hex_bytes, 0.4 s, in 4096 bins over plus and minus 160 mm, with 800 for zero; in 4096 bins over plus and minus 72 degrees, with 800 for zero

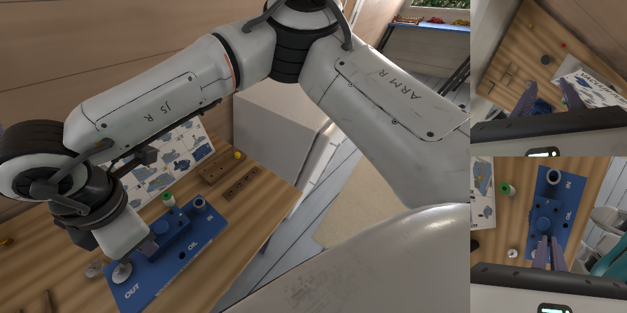R -177 377 111, 0 100 0, 77 0 -64, 8. L -454 224 226, 0 100 0, -1 0 100, 54. Base. Camera 1312, 0 72 70, 100 0 0

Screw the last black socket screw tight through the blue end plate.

8008008007FC7FF7CED11800800800800800800930800800800
